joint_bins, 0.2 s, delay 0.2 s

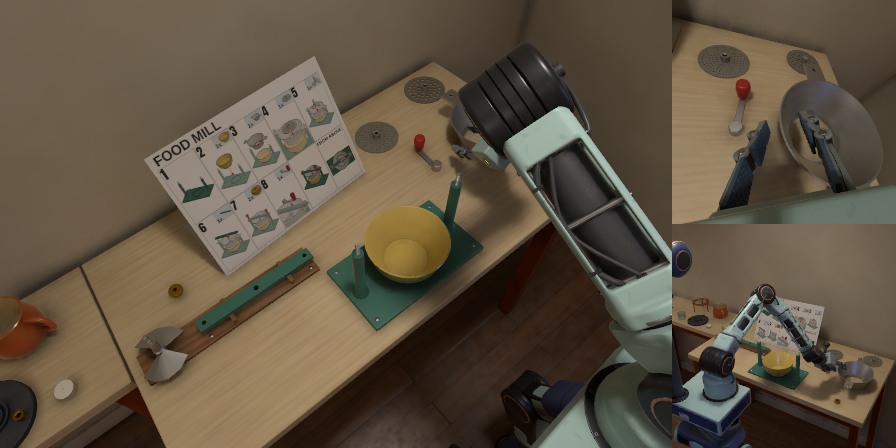R joints 0 58 -43 112 145 44 17, 590 -339 73, 70 -30 -64, 4 -89 46, 50. Torso joints 375. Base. Camera 164 343 850, 48 -31 -82, -64 -76 -8

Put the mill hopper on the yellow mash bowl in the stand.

126 130 126 127 128 129 130 92 128 128 128 128
